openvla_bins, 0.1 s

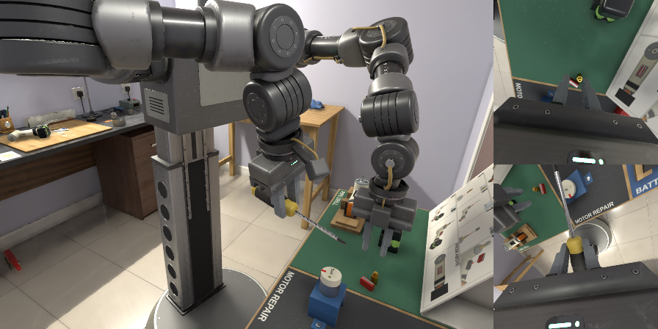R 72 73 544, 15 79 60, -72 50 -49, 26. L 272 175 639, -1 92 40, 86 22 -47, 24. Base. Camera 1291, 1 -92 -39

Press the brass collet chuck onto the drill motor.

122 131 122 115 112 128 1 128 133 126 128 128 128 57 128 128 128
